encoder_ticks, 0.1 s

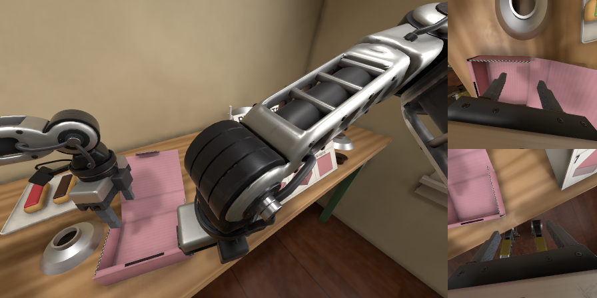R joints 118 20 -97 137 -82 78 -71, 262 -36 131, 22 3 -97, 12 -99 0, 95. L joints 106 49 -105 115 -81 83 -31, 394 182 89, 0 0 -100, 99 -10 0, 65. Torso joints 343. Base. Camera 127 -17 414, 81 -16 -56, -19 -98 0
3388,2277,950,3606,1115,2931,1239,95,3255,2600,854,3360,1121,2993,1695,65,343,0,0,2048

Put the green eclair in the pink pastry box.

3389,2278,951,3606,1118,2932,1237,95,3279,2694,833,3358,1120,3010,1464,65,342,0,0,2048
